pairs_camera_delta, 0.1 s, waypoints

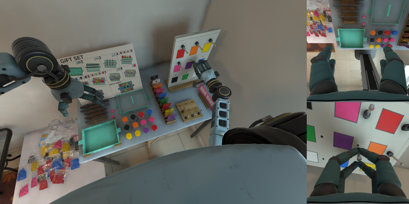R 249 -212 687, -33 -82 47, -24 -41 -88, 0, tips 19 -6 130, 19 10 131, -19 6 131, -19 -5 131. L -264 11 468, 0 50 87, 95 -28 16, 112, tips 19 66 131, 19 -66 131, -19 -66 131, -19 66 131. Base. Camera 723, 0 -50 -87

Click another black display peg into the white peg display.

R: position x=+0 y=+0 z=+1 rotation rx=-0.5 ry=+0.2 rz=-0.3 thumb thumb_x=+0 thumb_y=+9 thumb_z=-4 index index_x=+0 index_y=-15 index_z=-7 middle middle_x=+0 middle_y=-14 middle_z=-7 ring ring_x=+0 ring_y=+14 ring_z=-7 | L: position x=+0 y=-1 z=+1 | base forward=+0 left=+0 turn_left=+0.0
